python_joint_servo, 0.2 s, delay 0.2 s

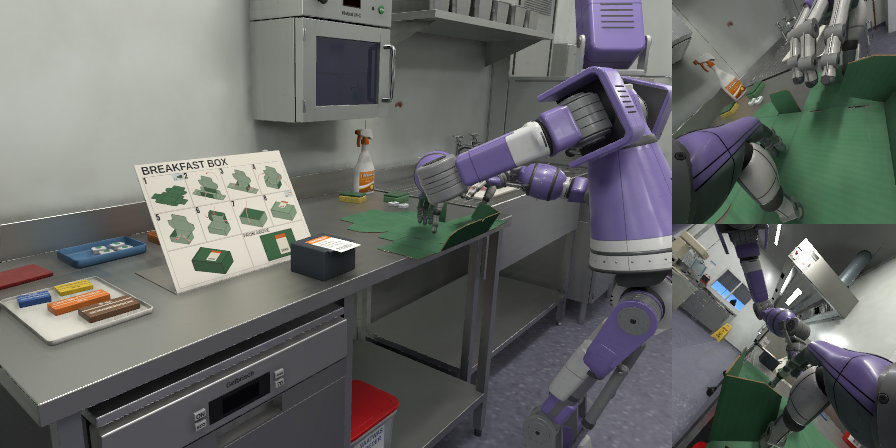R joints 28 36 -13 98 111 -70 -80, 416 -110 983, 16 64 -75, 3 76 65, 91, tips 15 -6 125, 21 100 126, 4 101 125, -12 101 122. L joints 75 35 -77 101 49 -53 23, 488 12 929, 2 -1 -100, -70 71 -2, 75, tips 12 -3 125, 21 -93 125, 4 -92 126, -12 -95 122. Torso joints 502. Base. Camera -330 1393 1344, 64 -73 -26, -75 -66 1
right.servo_j([0.484, 0.637, -0.220, 1.714, 1.944, -1.215, -1.390])
right.gripper.move(0.091)
right.move_thumb(0.015, -0.006, 0.125)
right.move_index(0.021, 0.100, 0.126)
right.move_middle(0.004, 0.101, 0.125)
right.move_ring(-0.012, 0.101, 0.122)
left.servo_j([1.301, 0.604, -1.351, 1.767, 0.860, -0.933, 0.410])
left.gripper.move(0.075)
left.move_thumb(0.012, -0.003, 0.125)
left.move_index(0.021, -0.093, 0.125)
left.move_middle(0.004, -0.092, 0.126)
left.move_ring(-0.012, -0.095, 0.122)
torso.move(0.502)
base.move(0.000, 0.000, 0.000)

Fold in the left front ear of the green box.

right.servo_j([0.575, 0.685, -0.341, 1.768, 1.681, -1.040, -1.054])
right.gripper.move(0.083)
right.move_thumb(0.015, -0.003, 0.124)
right.move_index(0.021, 0.096, 0.125)
right.move_middle(0.004, 0.094, 0.125)
right.move_ring(-0.012, 0.094, 0.122)
left.servo_j([1.134, 0.952, -1.299, 2.083, 0.658, -0.640, 0.371])
left.gripper.move(0.092)
left.move_thumb(0.015, 0.008, 0.125)
left.move_index(0.021, -0.101, 0.125)
left.move_middle(0.004, -0.101, 0.125)
left.move_ring(-0.012, -0.102, 0.122)
